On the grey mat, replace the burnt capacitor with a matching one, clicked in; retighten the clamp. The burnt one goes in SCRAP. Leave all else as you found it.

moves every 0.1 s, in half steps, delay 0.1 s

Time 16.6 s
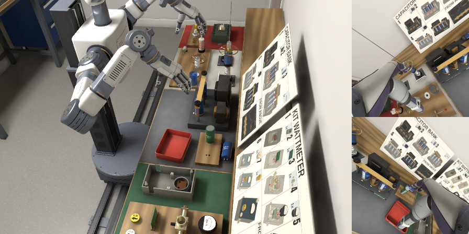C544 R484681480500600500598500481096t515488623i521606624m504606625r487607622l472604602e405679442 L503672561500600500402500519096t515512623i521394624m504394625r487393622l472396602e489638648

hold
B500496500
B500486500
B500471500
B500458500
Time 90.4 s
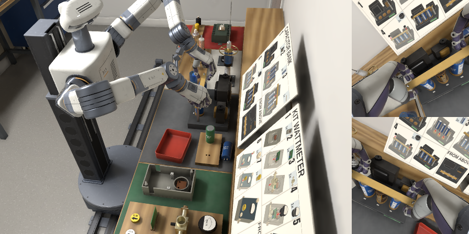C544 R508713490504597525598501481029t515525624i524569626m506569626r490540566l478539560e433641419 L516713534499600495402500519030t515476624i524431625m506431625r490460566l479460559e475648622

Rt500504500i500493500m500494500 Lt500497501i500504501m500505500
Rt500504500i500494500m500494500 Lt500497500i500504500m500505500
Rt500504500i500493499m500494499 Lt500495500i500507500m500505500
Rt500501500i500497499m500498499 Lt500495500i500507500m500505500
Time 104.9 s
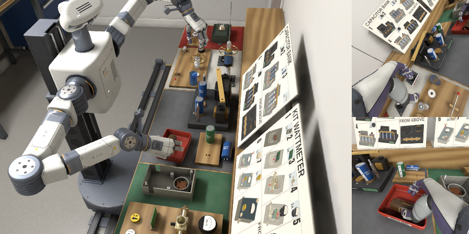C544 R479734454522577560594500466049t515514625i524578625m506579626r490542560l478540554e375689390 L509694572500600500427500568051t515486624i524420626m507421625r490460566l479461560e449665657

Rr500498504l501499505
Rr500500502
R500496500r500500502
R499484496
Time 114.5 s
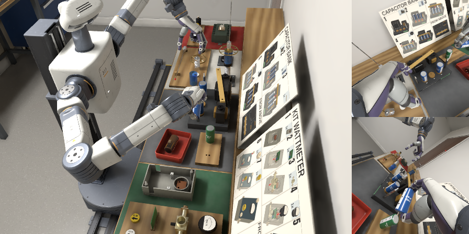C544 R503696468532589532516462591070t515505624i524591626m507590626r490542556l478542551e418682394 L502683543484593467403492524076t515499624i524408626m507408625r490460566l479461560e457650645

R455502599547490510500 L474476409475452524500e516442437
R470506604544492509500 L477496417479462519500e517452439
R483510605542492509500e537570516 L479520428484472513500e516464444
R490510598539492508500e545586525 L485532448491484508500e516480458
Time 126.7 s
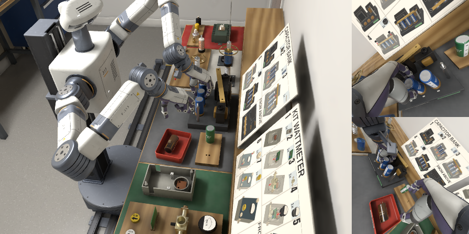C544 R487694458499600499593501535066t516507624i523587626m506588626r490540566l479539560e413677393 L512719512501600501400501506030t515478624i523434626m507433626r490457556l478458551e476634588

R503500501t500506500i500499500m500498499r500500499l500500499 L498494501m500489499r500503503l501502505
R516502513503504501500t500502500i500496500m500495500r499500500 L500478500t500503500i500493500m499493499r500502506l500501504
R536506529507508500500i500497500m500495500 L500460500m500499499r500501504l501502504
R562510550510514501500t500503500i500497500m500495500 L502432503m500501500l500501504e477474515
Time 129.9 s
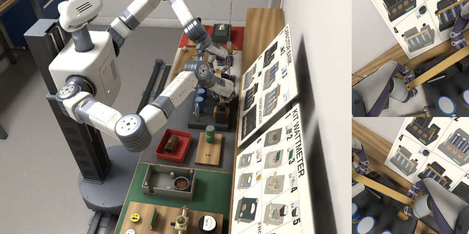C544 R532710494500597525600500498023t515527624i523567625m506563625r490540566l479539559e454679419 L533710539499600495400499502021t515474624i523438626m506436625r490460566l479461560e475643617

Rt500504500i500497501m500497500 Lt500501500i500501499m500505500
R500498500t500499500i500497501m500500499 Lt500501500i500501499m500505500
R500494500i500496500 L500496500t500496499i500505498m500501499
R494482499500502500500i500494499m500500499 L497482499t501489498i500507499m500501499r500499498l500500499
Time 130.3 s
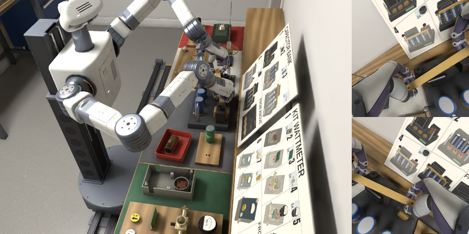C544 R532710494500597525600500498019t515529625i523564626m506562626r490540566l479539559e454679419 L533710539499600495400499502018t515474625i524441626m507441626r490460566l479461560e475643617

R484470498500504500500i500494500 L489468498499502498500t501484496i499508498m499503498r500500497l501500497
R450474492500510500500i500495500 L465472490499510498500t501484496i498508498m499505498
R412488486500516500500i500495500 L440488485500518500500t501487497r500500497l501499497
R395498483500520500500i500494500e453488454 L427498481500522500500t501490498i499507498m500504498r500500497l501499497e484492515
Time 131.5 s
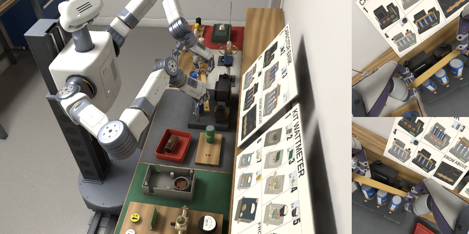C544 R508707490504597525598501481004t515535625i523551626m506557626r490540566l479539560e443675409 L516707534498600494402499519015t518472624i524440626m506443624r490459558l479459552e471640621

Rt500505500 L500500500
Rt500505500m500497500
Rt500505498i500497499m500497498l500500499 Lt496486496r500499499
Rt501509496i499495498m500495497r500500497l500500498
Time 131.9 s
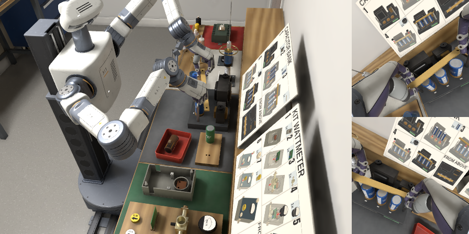C544 R508707490504597525598501481000t515540625i523551626m506551626r490540566l479539560e443675409 L516707534499600495402500519015t518472624i524440626m506443624r490459557l478459551e471640621

Rt501512495i498493497m499493496l501500497
Rt501507498i499496499m499496499r500500497
R497496502497502499500t500503500i500498500m500499500r500500497l501501497 L500500500497504499500
R491488504494508502500t500503499r500500497l500500498 L501500502494508502500t495486496m500501500r500499500
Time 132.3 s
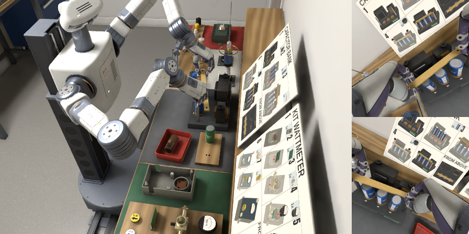C544 R508707490504597525598501481000t515542624i523550625m506549625r490540563l479539557e443675409 L516707534499600495402500519015t517472624i524440626m506443624r490458556l478458551e471640621

R484484508489510502500i499498499r500501498l500501498 L501500504489512502500
R482480509488512503500t500503499i499499499 L501500504488514503500
R482480509487512502500t500504499r499501501l500500501 L502500503487514502500
R484480508487514502500l500500501 L501500502488514503500t494486496
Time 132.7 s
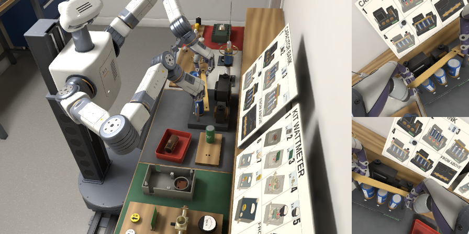C544 R505705491505598519597500475000t515541624i523548625m507550625r491541560l479540555e445671412 L516707534497599489403500525016t517472624i524440626m506443625r490457556l478458551e470644625

R485480510488514503500 L501500502488514503500
R485480510488512503500t501504499 L501500502488514503500
R485482510488510503500 L500500500488514503500
R487484509489510502500r500500501l500500501 L502500499488512503500
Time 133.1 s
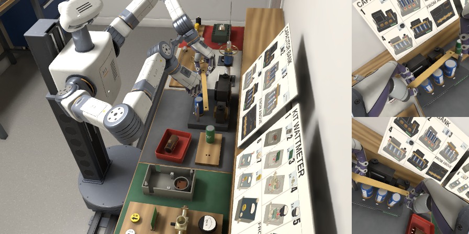C544 R502701493504599510594499466000t514540625i523548625m507550625r490541562l479540556e449665418 L517707534494598481406501533016t517472625i524439626m506443625r490457556l478458551e470648631

R490488507491508501500t500504499 L502500499491508501500
Ri501501500 L500500500
R497498499
hold
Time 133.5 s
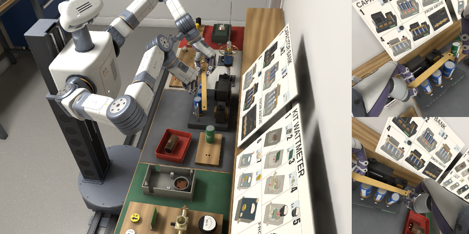C544 R500698494504600504592498461000t514540625i523548625m507550625r490541562l478540557e451661422 L517707534492597475407502538016t517472625i524439626m506443625r490457556l478458551e470652633

Rt500503498i500502500
Rt500503499r500499501l501499501
hold
Rt501505499i500501500r501500500l501500500
Rr500501499l500501499
Ri501501500r500501498
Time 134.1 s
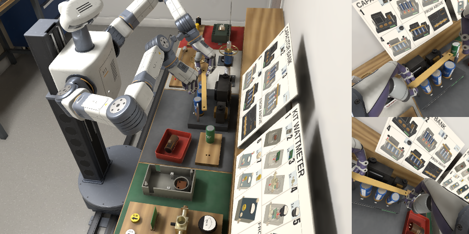C544 R500698494504600504592498461000t514540625i523548625m507550625r490541563l479540557e451661422 L517707534492597475407502538016t517472625i524439626m506443625r490457556l478458551e470652633

Rl500500499
Rt500504498
Rt500503498i500502500r500500501
Rt500503499l501500501
Rt500505499i500501500l501500500
R496494505496504501500r500500499e502480513 L498500501496506501500
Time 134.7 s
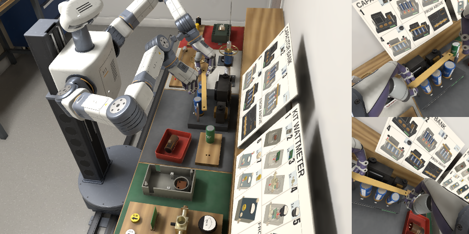C544 R500698494504600504592498461000t514540624i523548625m506550625r490541563l479540557e451661422 L517707534492597475407502538016t517472625i524439626m506443625r490457556l478458551e470652633

R480470525479516504500l500500499e508420564 L497504502477518505500
R468450543464524507500i501502500e507376608 L497508507462528508500
R475458538470520505500t500504498e497398590 L499508510470522505500
Re491448544 L500504507485510503500
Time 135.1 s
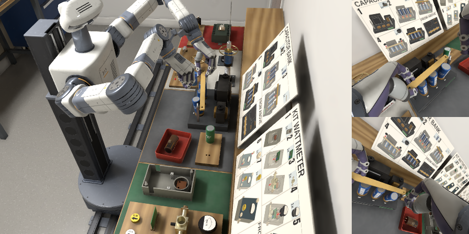C544 R496692498501599488588494452000t514540624i523548625m507550625r490541562l479540556e452648432 L517708534486591462412506547017t517473625i524439627m506443625r490457556l478458551e468658639

R498500494498502501500r500500501l500500501e489478509
R501504490t501505499r499500500l501500500e491484504 L499504491
R499506498e491486504 L496506498
R499506506r500500499l500500499e491486504 L498508504
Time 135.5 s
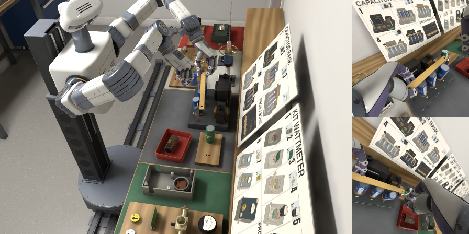C544 R495692498500599486587493450000t514540624i523548625m507550625r490541562l479540556e450640438 L517708534485590459413507548017t517473625i524439627m506443625r490457556l478458551e468661641

R499506503t500504499e492486506 L497508502
R499506498e492486505 L499508498
Rl501500501
R500502500r500500501 L496506501
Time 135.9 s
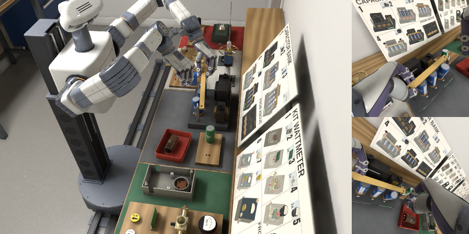C544 R495693499500599485587493451000t514540624i524548625m507550625r490541561l478540555e448638439 L517710534484590459413507548017t517473625i524439627m506443625r490457556l478458551e468662641

hold
R500500500
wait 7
Lt493485496i499512497
hold
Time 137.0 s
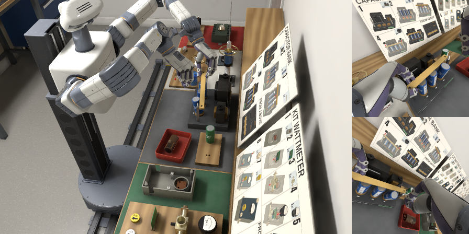C544 R496693499500599486587493451000t514540624i524548625m507550625r490541562l479540556e448637439 L517710534485590459413507548017t517473625i524438627m506443625r490457556l478458551e468662641

hold
R498496501 L497498499
R499492498 L497494499
R499490498 L497490499
R500490500 L497490499
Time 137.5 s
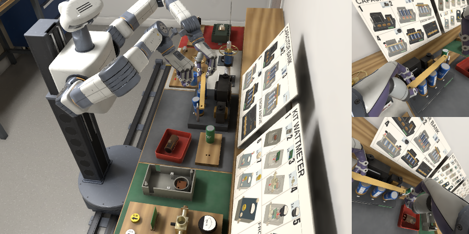C544 R495693499500599486587493451000t514540624i524548625m507550625r490541562l479540556e448637439 L517709534484590459413507548017t517472625i524438627m506442625r490457556l478458551e468662641

R498492501 L497492499
R498494501 L497494499
hold
R500498500
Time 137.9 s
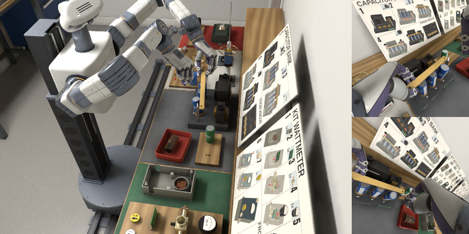C544 R495691499500599486587493451000t514540624i524548625m507550625r490541562l479540556e448637439 L517708534484590459413507548017t517472625i524438627m506442625r490457556l478458551e468661641

R500498500
hold
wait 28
R497492507494502502500e499486520 L498502501496506501500
R494486516489506502500e496470541 L498502504489508502500
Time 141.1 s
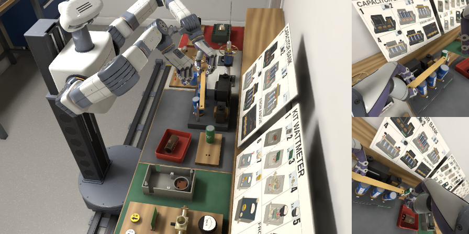C544 R495691499500599486587493451000t514540624i524548625m507550625r490541562l479540556e447637439 L517708534484590459413507548017t517472625i524438627m506442625r490457556l478458551e468661641

R493480522485508503500e495464554 L499502506485510503500
R491482523485508503500e493466555 L498502504485510503500
R493482519485508503500e492468553 L498502501486510504500
R493486514488506503500e490474547 L498502501488508503500t493485495i498513496m501500500
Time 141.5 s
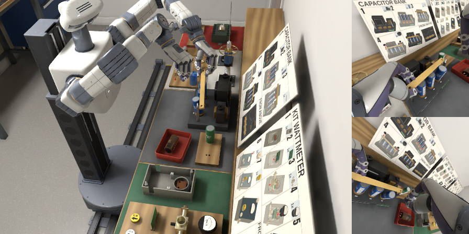C544 R494688502497597477585490448000t514540624i524548625m507550625r490541562l479540556e446630448 L517708535481586452415510552018t517473625i524438627m506443625r490457556l478458551e467665644

R497490509e494484528
L498502501497504499500
R500500500499500498500 L497498499500504500500
hold
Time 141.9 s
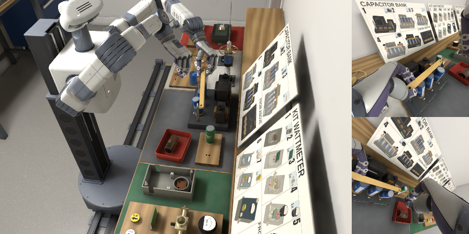C544 R493685504495596472583489446000t514540624i524548625m507550625r490541562l479540556e445627454 L517708535479583448416512553018t516473625i524438627m507443625r490457556l478458551e466668645

R498500501
Ri500501500 L498502501
hold
Rt501504499
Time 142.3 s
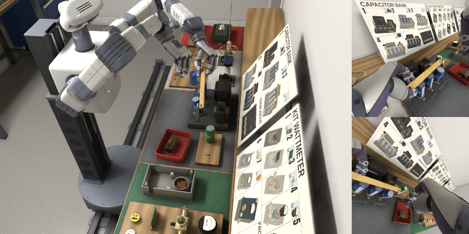C544 R493686504496596471583488446000t514540624i523548625m507550625r490541562l479540556e445627455 L517708535479583448416512553018t516474625i524438627m507442625r490457556l478458551e466668645

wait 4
Li499513496m499499501
hold
hold
Li498512496m500505497
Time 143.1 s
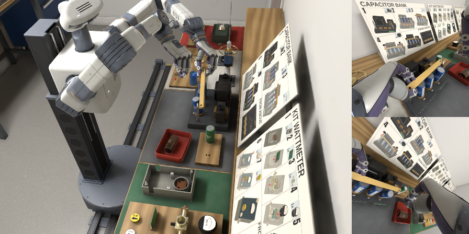C544 R493686504496596471583488446000t514540624i523548625m507550625r490541562l479540556e445627455 L517708535479583448416512553019t516474625i525438627m506442626r490457556l478458551e466668645

Ri500502500
hold
Ri501502500 Lm500501499
Rt500504498i501502500
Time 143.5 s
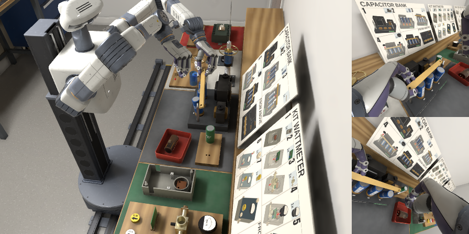C544 R493686504496596471583488446000t514540624i523548625m507550625r490541562l479540556e445627455 L517708535479583448416512553017t516474625i524439627m506444624r490457556l478458551e466668645

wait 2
R504506499504494495500
R512512500508486487500t500499500i502507501m500504500
R518522498513476480500t500489501i502516503m501514501r500500502l500500502
R521528496516470473500t500482500i502523501m500520500l500499502
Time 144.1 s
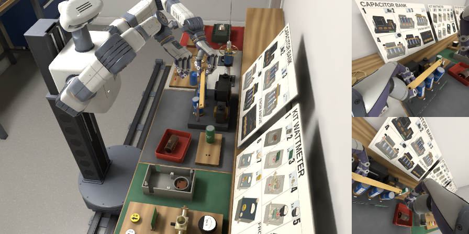C544 R495687504500596474585486449000t514540624i524548625m506550625r490541562l479540556e445627452 L517708535479583448416512553018t515474625i524439627m506444624r490457556l478458551e466668645

R524532496521466470500t500483500i501521501m500518500r500500502l500499502
R525534498522462469500i499515499r500500502l500500502
R527536497521462467500i499507498
R526536495521462467500t501499500i499501498r500499501 Li498513496m500501500
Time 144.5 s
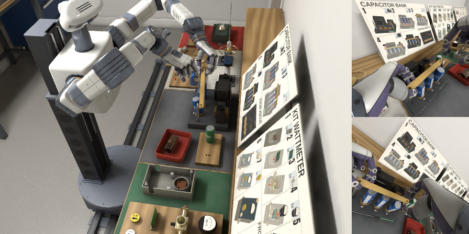C544 R500693504524596489591474467034t514522624i525571627m507571625r490541565l479539559e444633439 L517708535479583448416512553018t515474625i524439627m506444624r490457556l478458551e466669645

R525538498519466471500e496552436
R525540498515472476500
R523540502509482485500
R521538503504492492500
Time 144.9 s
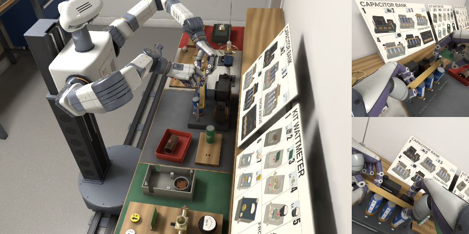C544 R506700504543590509590459484036t515521624i524572625m507572625r490540566l479539560e444643427 L517708535479583448416512553018t515474625i524439627m506444624r490457556l478458551e466669645

R518532505
R513526506
R509520503
R508518502
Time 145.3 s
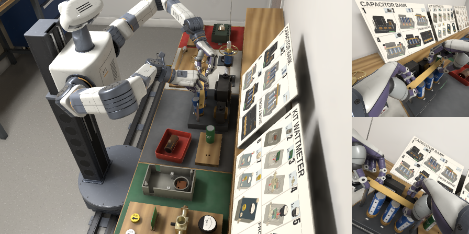C544 R510707505546588512589456486036t515521624i524572625m507572625r490540566l479539560e447649426 L517708535479583448416512553018t515474625i524439627m506444624r490457556l478458551e466669645

R508514502e507504507 L497500499
R507512503 Lt496483495m499500500
R504506502
hold
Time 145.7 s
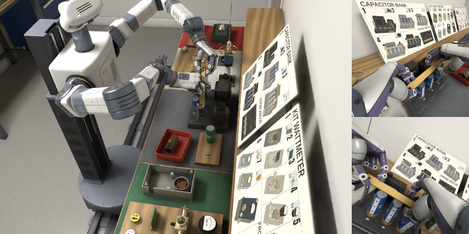C544 R512710506546588512589456486036t515521624i524572625m507572625r490540566l479539560e449650427 L517708535479583448416512553018t515474625i524439627m506444624r490457556l478458551e466669645

hold
hold
R500500500t500505500i500496500m500495500
R502498499
Rm500495500 Lt496484495i499512496m500503498
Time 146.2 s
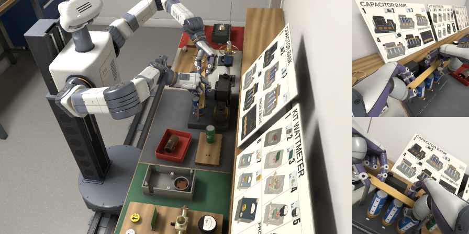C544 R512711506546588512589456486034t515522624i524571625m507571625r490540566l479539560e449650427 L517708535479583448416512553018t515474625i524439627m505444624r490457556l478458551e466669645

Rt500504500i500496500m500495500 Lm501502499
Rm500495500
Rt500503500i500497500m500495500
Rt500504500i500496500m500495500
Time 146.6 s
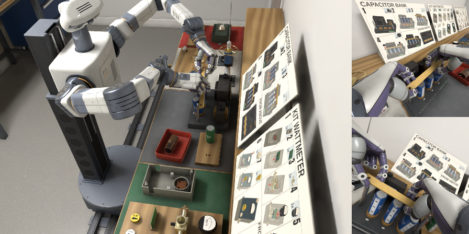C544 R512710505546588512589456486023t515527624i524566625m507564625r490540566l479539560e449650427 L517708535479583448416512553017t515474625i525439626m506445623r490457556l478458551e466669645

Rt500499500m500495500
Ri500496500m500497500 Lt496483495m499500500
Ri500496501m500500499
Ri500496500
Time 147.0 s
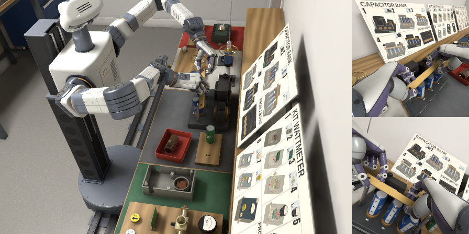C544 R512710505546588512589456486019t515527624i524562625m507560626r490540566l479539560e449650427 L517708535479583448416512553017t516474625i525439626m506445624r490457556l478458551e466669645

Ri500495500 Lm500502499
Rt500505499i499498499m499497499
Rt501510498i499496498m499494499r500501498l500500498 Lt498491498i499506499m500501500
Rt501515496i498493497m499492497r500500497l501500497 Lt500499500i500500501m500499500
Lt500502500i500498500m500497500
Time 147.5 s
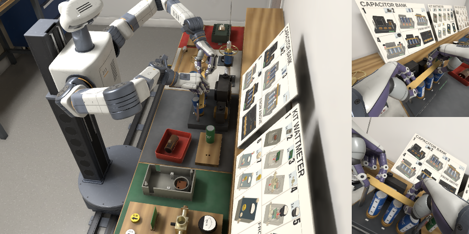C544 R512710505546588512589456486017t515528624i524560626m506560625r490540565l478539559e449650427 L517708535479583448416512553017t516474625i525439626m506445623r490457556l478458551e466669645

Rr500500497l501501497 Lt499504499i500496499m500495500
Rm500493497r500500497 Lt499508499i500487498m500487501r500501502l500501501
Rl500500498 Lt498516499i501479498m500479502r500502504l501503503
Rm500492497r500500497l500500498 Lt499511499i499485499r500501503l500502505
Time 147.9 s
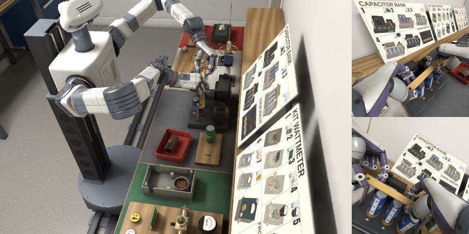C544 R512710505546588512589456486015t515529624i523559625m506560625r490540561l479540556e449650427 L516708535478583448417512554028t516479625i525434626m506439624r490457557l478459551e467669645

Lt500503500i499494500r500501506l500501503
Rr500501497l500501498 Lt500497500m500496500l500500502
Li499502500r500501505l500499503
Rl500501498 Lt500498500r500500502
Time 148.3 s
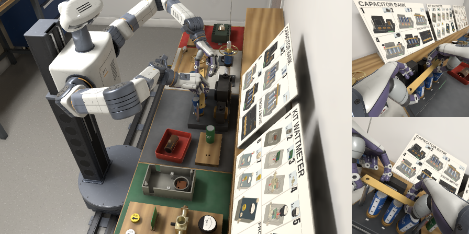C544 R512710506546588512589456486015t515529624i523559625m507559625r490540558l479540553e449650427 L517708535478583448417512554052t515488624i524419625m506422625r490459563l478461555e467669645

Rr499501499 Lr500500502l500500503
L500498500
L501494502
Rr500501499 L503484505l501500501
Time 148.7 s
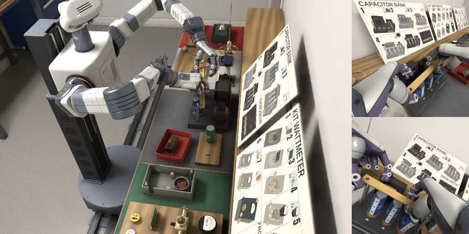C544 R512710505546588512589456486015t515529624i523559625m507559625r490541557l478541552e449650427 L517708535478583448417512554050t515486624i524421625m506421625r490460566l478461559e467669645

L505468511
L504452521503500498500e487484506
L502438532512502492500e483474507
L493442543524506486500e478468507
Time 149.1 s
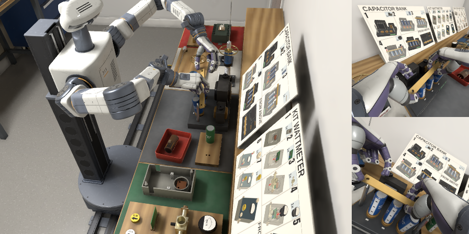C544 R512710505546588512589456486015t515529624i523559625m507559625r490542556l478541551e449650427 L517702537478583449417512554050t515486624i524421625m506421625r490459566l479461560e465668646

L476464551542512480500
L466488558551514476500
L462498559555514474500
L468500553548512475500
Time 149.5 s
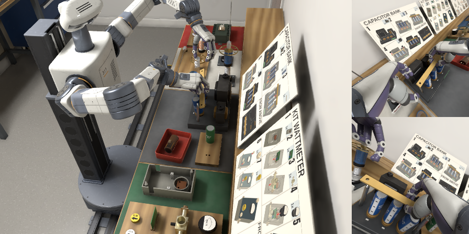C544 R512710505546588512589456486015t515529624i523559625m507559625r490542556l478541551e449650427 L514695547487595472422508562050t515486624i524421625m506421625r490459566l479461560e461662648

L475498538537508483500
L487500523524506489500
L494500509
hold
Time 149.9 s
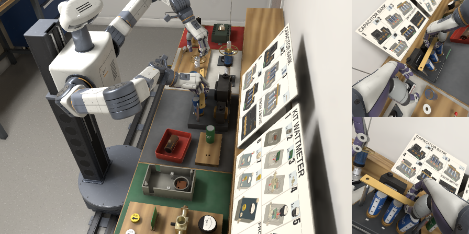C544 R512710505546588512589456486015t514529624i523559625m507559625r490542556l478541551e449650427 L509695557499600499427500568050t515486624i523421625m506421625r490459566l479461560e457659649

Ri499494498m499491496r500501500
hold
R500498500
R504492499499500503500
R509484499499500506500
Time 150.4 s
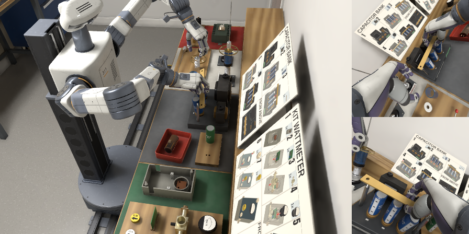C544 R512710505546588512589456486015t514529624i523559625m506559625r490543556l478541551e449650427 L509695557500600500427500568050t515486624i523421625m506421625r490459566l479461560e457658649

R519476500499498513500
R527474501495496522500
R538472504494496530500
R547478505493494533500e504476528
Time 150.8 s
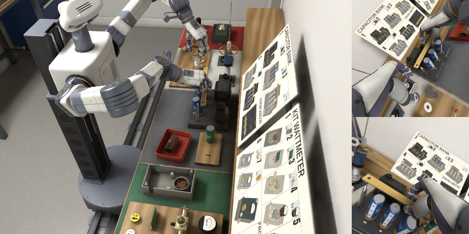C544 R516707505538592511592463488015t515529624i523559625m506559625r490543556l478541551e448647427 L509695557500600500427500568050t515486624i523421625m506421625r490459566l479461560e457658649

R557488506493494533500e516486535
R561500505495494532500e528502539
R561508505495496529500e534512540
R554510505497496524500
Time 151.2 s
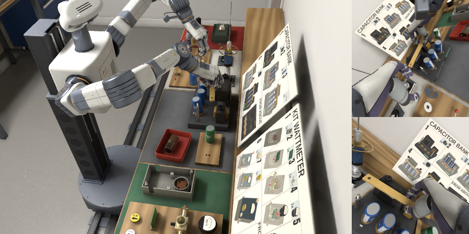C544 R525704506515599507599485493015t515529624i523559625m506559625r490543556l478541551e451645434 L509695557500600500427500568050t515486624i523421625m506421625r490459566l479461560e458658649

R537514505498496516500
R520520501498498508500
R506520498t500514497i500495499
R502516499
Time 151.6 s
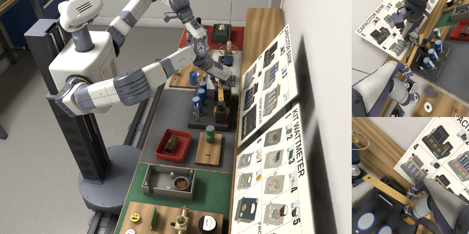C544 R533707507502600506600498496015t515529624i523559625m506559625r490543556l478541551e456648440 L509695557500600500427500568050t515486624i523421625m506421625r490459566l479461560e458658649

R500510500
hold
hold
Rt500507498i499498499m500496498
